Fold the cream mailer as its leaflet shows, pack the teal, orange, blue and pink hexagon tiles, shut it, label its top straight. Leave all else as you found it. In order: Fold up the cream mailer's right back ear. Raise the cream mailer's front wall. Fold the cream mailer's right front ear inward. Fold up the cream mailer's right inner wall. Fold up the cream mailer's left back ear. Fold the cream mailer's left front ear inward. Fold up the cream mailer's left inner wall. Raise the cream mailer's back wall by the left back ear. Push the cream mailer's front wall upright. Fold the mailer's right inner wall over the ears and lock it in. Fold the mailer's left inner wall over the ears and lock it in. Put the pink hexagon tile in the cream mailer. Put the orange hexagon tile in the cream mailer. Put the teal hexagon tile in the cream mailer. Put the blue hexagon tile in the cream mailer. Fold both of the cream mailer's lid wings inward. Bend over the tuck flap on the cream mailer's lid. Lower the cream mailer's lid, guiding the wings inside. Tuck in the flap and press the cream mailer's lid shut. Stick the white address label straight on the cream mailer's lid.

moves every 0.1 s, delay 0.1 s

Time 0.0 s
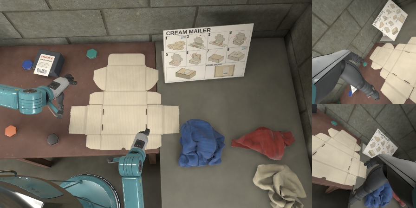C571 R478790307500600500534500594096t515488623i521606624m504606625e473768216 L409755351500600500466500406096t515512623i521394624m504394625e329719340

hold
Lm500502500
Li498500500m500519499
Li496500500m500544485
Li495500500m501554462
Lm502540457
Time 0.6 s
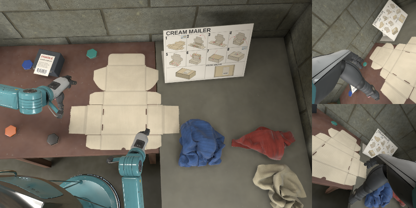C571 R478790307500600500534500594096t515488623i521606624m504606625e473768216 L409755351500600500466500406080t515512623i517394624m505440608e329719340

Li498500500m502517470
Lm501504488
Lm500501494
Lm500500495
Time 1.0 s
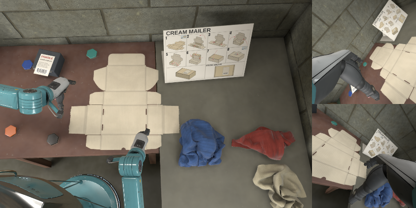C571 R478790307500600500534500594096t515488623i521606624m504606625e473768216 L409755351500600500466500406072t515512623i516395624m506457578e329719340

Rm500498500
Ri498500500m500481499
Ri496500500m500456485
Ri495500500m501446462
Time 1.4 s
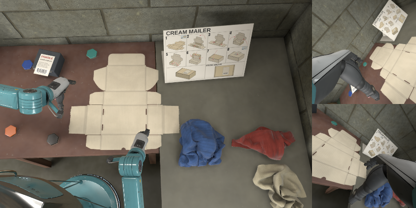C571 R478790307500600500534500594091t515488623i519605624m504582622e473768216 L409755351500600500466500406072t515512623i515394624m506457574e329719340

Rm502460457
Ri498500500m502483470
Rm501496488
Rm500499494
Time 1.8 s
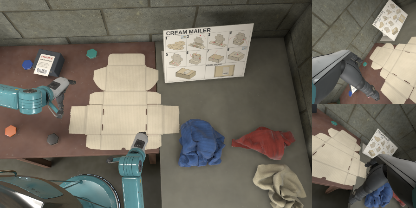C571 R478790307500600500534500594072t515488623i516605624m506544579e473768216 L409755351500600500466500406072t515512623i515394624m506457574e329719340

Ri500499500m500500495
R497496505500495500500t500506501i500494501 L495502503500505500500t500494502i500505502
R492491513500488500500t500511501i500489501 L488505508500512500500t500489502i500511502
R489487519500483500500t500512501i500486498 L483507511500516500500t500489501i500511501
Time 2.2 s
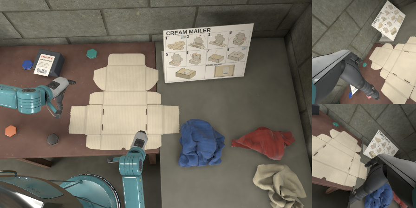C571 R476788309500600500526500597062t515494624i516598625m506544574e475767219 L407755352500600500459500409063t515507625i516400626m506457574e324719340

R488486521500482500500t500511499i499486492 L481507512500518500500t500489499i500512496
R488486521500482500500t500511493i500487485 L481507512500518500500t500491495i500510491
R489486521500482500500t500513485i501489486 L482507511500518500500t500491490i500512484
R489486521500482500500t500510484i500497492 L482507511500518500500t500489483i500511486
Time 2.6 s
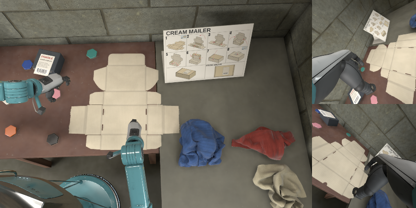C571 R471782318501600500499500600036t516511617i516579611m506544574e480764230 L399759357500600500436500423040t516492620i516418616m506457574e310720339

R488487520500482501500t500506490i500497497 L482507512499518500500t500490486i500503492
R488487520500482501500t500504495 L482507512499518500500t500495492i501503497
R488486520501482500500t500501500 L482507512500518500500t500497497
R488486521501482500500t501508498i502491497m500500497 L482507512500518500500t500498499i500503499
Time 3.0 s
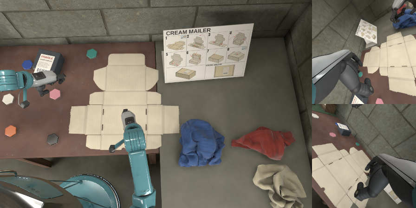C571 R466777327500600500473500596028t516517607i516576608m506544574e483760241 L391762362500600500418500443028t516483607i516424607m506457574e300720337

R488487521500482500500t500501499i500499499m500500501 L481508512500518500500t500495499i500505499m500500497
R488487521500482501500i500502500m500500501 L481508512500519500500t500499500i500500501m500500501e485496495
R489487520500482501500 L482507512500519500500i500499501m500500501
R489486520500482500500 L482506512500518500500
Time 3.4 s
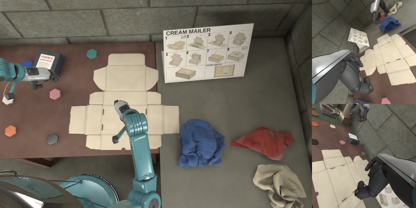C571 R461771336500600500448500585026t516519606i517575607m506544574e483754254 L383765368500600500405500467024t516480606i516426608m506457574e294719334

R489486520500482500500 L482507511500518500500
R491490515500487500500 L487505508500514500500
R496495507 L494503504
R499499501501499500500
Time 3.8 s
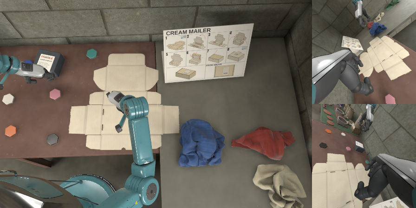C571 R458767342500600500433500574026t516518606i517575607m506544574e482750263 L378767371500600500401500485025t516481606i516425608m506457574e292720334

hold
R501500500500500500500
B501496502
R500500500 B502487509
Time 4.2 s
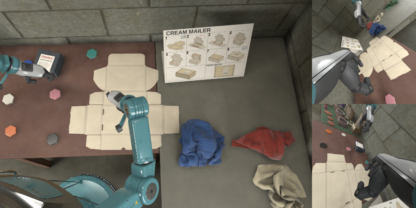C571 R458767343500600500432500574026t516518606i517575607m506544574e482750263 L378767371500600500401500485025t516481606i516425608m506457574e293720334

B505474517
B507461524
B509451530
R502501500 B511445535
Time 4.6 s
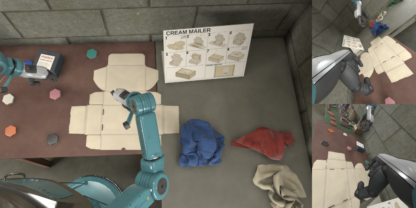C571 R466767346500600500427500569026t516518606i517575607m506544574e496750268 L385767368500600500402500478025t516481606i516425608m506457574e302720325

L500500500 B512442538
B512441538
B512444536
B511449533
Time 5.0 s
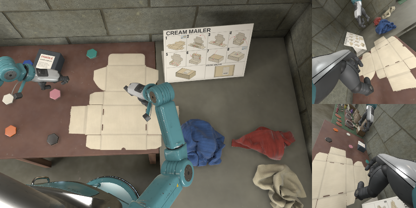C571 R480767352500600500420500560026t516518606i517575607m506544574e518750279 L396767365500600500406500467025t516481606i516425608m506457574e319720313

B508457528
B506468521
B504480513
B501492506
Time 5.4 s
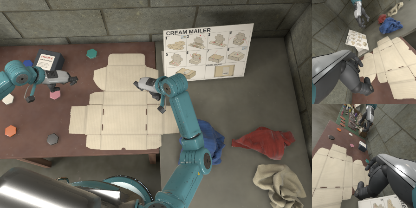C571 R487767357500600500416500555026t516518606i517575607m506544574e529750286 L403767364500600500408500461025t516481606i516425608m506457574e328720307

hold
hold
hold
hold
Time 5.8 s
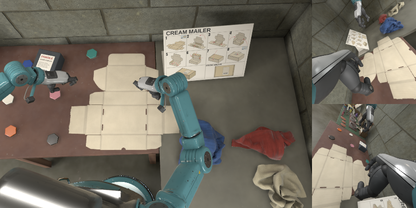C571 R486767357500600500416500554026t516518606i517575607m506544574e530750287 L402767364500600500408500460025t516481606i516425608m506457574e329720306

hold
hold
hold
R500502500 L500502500
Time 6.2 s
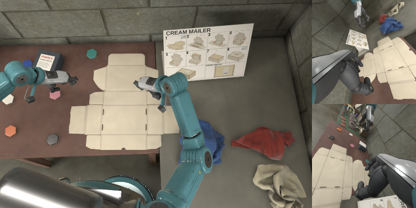C571 R487767357500600500416500554026t516518606i517575607m506544574e530750287 L402767364500600500408500460025t516481606i516425608m506457574e329720306

R500507500e503505500 L500507500e501514500
R500514500e505511501 L500513500e502526500
R500519501e505518502 L500520500e502532500
R500524501e504521501 L500524501e502534500
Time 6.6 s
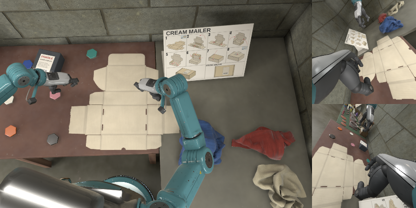C571 R487772357500600500416500554026t516518606i517575607m506544574e532754287 L402772364500600500408500460025t516481606i516425608m506457574e330729306

R500528500e504523500 L501528500e502535500
R500525500e504522501 L500525500e501531501
R500523500e504522502 L500523500e501529501
R500521500e503521502 L500522500e500528501
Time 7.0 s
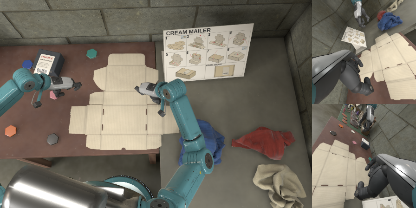C571 R487783357500600500416500554026t516518606i517575607m506544574e533764287 L402783364500600500408500460025t516481606i516425608m506457574e330743306

R500520500e503520502 L500520500e500525502
R500519500e503520503 L500519500e500524502
R500520500499500500500e504520503 L500519500e500525502
R500521500e504521502 L500521500499500500500e500527502
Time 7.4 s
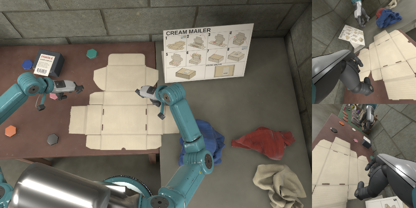C571 R487792357500600500416500554026t516518606i517575607m506544574e535773288 L402792364500600500408500461025t516481606i516425608m506457574e330754307

R500520500e504521502 L499521500e500527502
R500520500e505521502 L500521500e500527502
R500520500e506521502 L500520500e499527502
R500518500501500500500e506520503 L500517500e499527502
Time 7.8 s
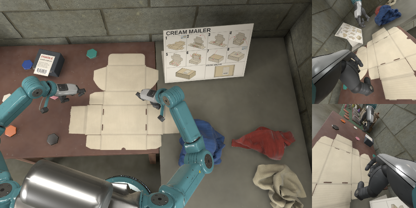C571 R487800357500600499416500554026t516518606i517575607m506544574e536780288 L402800364500600499408499460025t516481606i516425608m506457574e330762307

R500512500e506517504 L500512500501500500500e499523502
Re505507503 Le500514501
R500500499
hold
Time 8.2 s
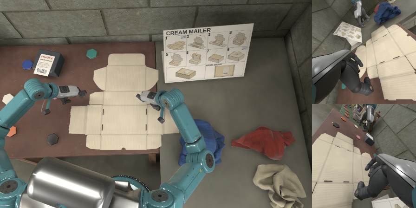C571 R487804357500600500416500554026t516518606i517575607m506544574e539786290 L402804364500600500408500460025t516481606i516425608m506457574e330772308

hold
L500501500
R500502501 L501501500
R499515503500498500500 L509509503
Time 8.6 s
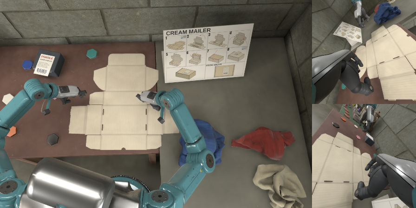C571 R487804357500600500416500554026t516518606i517575607m506544574e539786290 L402804364500600500408500460025t516481606i516425608m506457574e330772308

R498532507500495500500 L520519507500499500500
R498542510500494500500 L527525509
R498543511500494500500 L529525510500499500500
R498542510500494500500 L528525509
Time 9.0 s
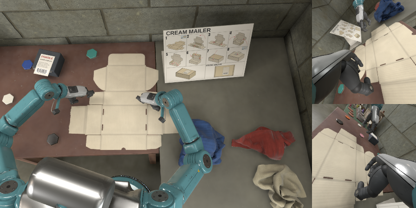C571 R486817360500600500412500548026t516518606i517575607m506544574e537788289 L411812367500600499408500460025t516481606i516425608m506457574e336775311

R498542510500494500500 L528526509
R497543510500494500500 L528526509501499500500
R497542510501494500500 L528525509
R499532506 L528525509500499500500
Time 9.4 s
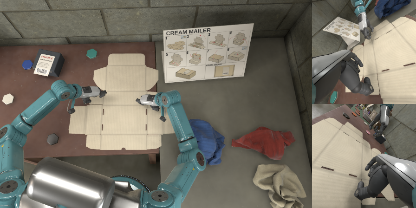C571 R485838365499600499408500539026t516518606i517575607m506544574e529792291 L424824371500600500409500459025t516481606i516425608m506457574e350781315

R500518502 L528525510500499500500
R500511500 L527525509
R500509500 L527524509501499499500
R500506500 L518517506
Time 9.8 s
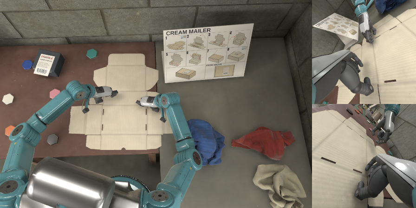C571 R485843366500600500408499538026t516518606i517575607m506544574e527793291 L436835375500600499409500458025t516481606i516425608m506457574e363784317

Rt502500500 L507507503500499500500
R500506500
Ri499500501
Rt501500501
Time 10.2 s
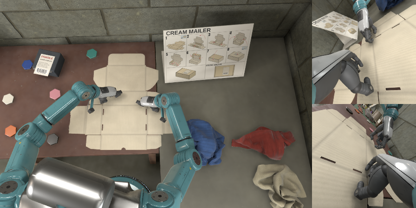C571 R485843366500600501408500538026t517518606i516575607m506544574e527793291 L438836376500600500410500457025t516481606i516425608m506457574e365785317

Ri499500502
L500501501
Rt499500501
Ri499502502 L500501501
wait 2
R491506500499501499500 L500500501
R482505501499503499500i499503502
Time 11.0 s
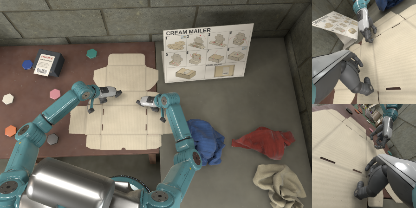C571 R485843366500600501408499539025t517519606i516574607m506544574e526793291 L438837376500600500410500457025t516481606i516425608m506457574e365785317

R476505501499505500500t499500501
R477505501499505500500
R485505500i499505502
R493505499
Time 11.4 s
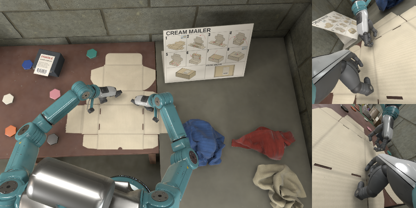C571 R477843367500600500410500544025t515519607i517573607m506544574e523795292 L438837376500600500410500457025t516481606i516425608m506457574e365785317

Ri499505502
Ri499505502
R499504499t501499500 L501502500
R499498499i499506502 L507509496500497500500
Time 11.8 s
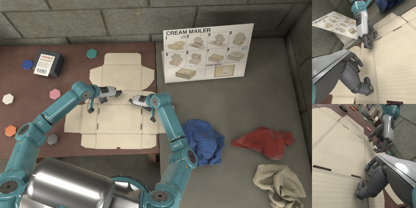C571 R475843367500600500410500544025t515519607i516574607m506544574e522795292 L438837376500600500410500457025t516481606i516425608m506457574e366785317

R503491500500500500500 L513516492500494500500
R519491509501497502500 L510516493500495500500
R535495518502493505500i500498499 L503514497
R543499523502491506500i501496499 L500513500
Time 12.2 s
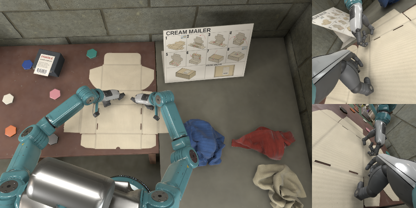C571 R483841370496600501408496540029t516518607i516579609m506544574e524792295 L442843374500600499413500451025t516481606i516425608m506457574e368788315

R541501522502491506500i501496499 L500511500
R522507514502495504500 L499510499
R503514505 Li499498501
R494511501
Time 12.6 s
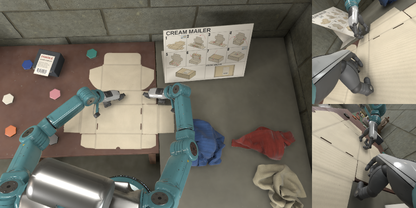C571 R492843376490599503406489532027t516518607i516575608m506544574e522786301 L442843374500600500413500451025t516481606i517426607m506457574e368788315

R492505501 Lt500501501
R491504501t500501500 Li499497502
R491502500 Lt501501501
R493498500
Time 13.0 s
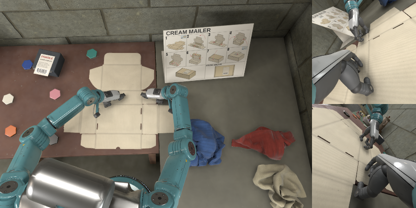C571 R490843377491599503406490532027t516518607i516575608m506544574e521786301 L442843374500600500413500451025t516481606i517426607m506457574e369788315

R494494500t501502500 L499510499500500500500i499496502
R494490500t502503499 Lt501501501
R493488500
R492488501500502501500t503504498 Li499495503
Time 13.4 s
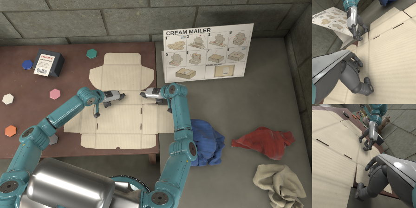C571 R489840376491600503406490532028t514516608i516575608m506544574e522787301 L442843374500600500413500451025t516481606i516426607m506457574e368788315

R490487502500505501500
R488487502500508501500t504505497 Lt501502501
R486487502500509501500
R483489502500509501500t504505497 Li499494503
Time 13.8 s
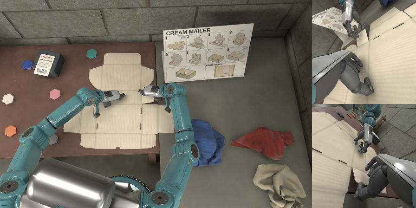C571 R487833377491599505409490541026t516518606i516575608m506544574e524788299 L442843374501600501413501451026t516482606i516426607m506457574e368788315

R480491502500509501500
R477493502500510501500t504503499
R476497502500511501500t502501500 Lt502501501
R476501502500511501500 L499511499
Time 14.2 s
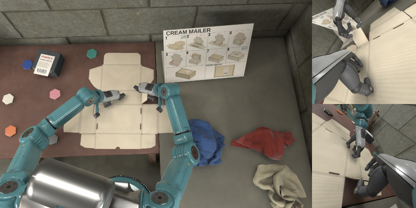C571 R479827378491599507416489553022t520522604i516575608m506544574e524789297 L442843374501600501413501451026t516482606i516426607m506457574e368788315

R476504503500512501500t499498501 Li499494503
R474509505500512501500t498497502 Lt502501501
R473513507500512501500t497497502
R475515508501512501500t497497502 Li498493503
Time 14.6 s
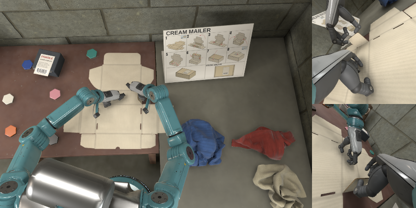C571 R468829380491599508426488566025t518520606i516575608m506544574e518793297 L442843374501600501413501451026t516482606i517425607m506457574e368788315

R479514508501512501500t498498501
R484517508501513501500t498498501 Lt502501501
R487520508501512501500
R491522508501512500500
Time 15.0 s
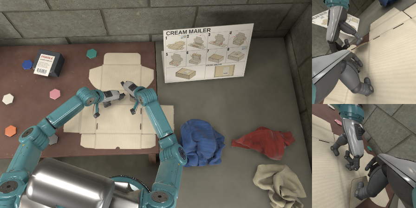C571 R461836383492599511440486578027t515518607i516575608m506544574e510796296 L442843374501600501413501451026t516482606i516425607m506457574e368788315

R494522507500511500500
R497514505500507500500
R501503503t501501499
R510491501
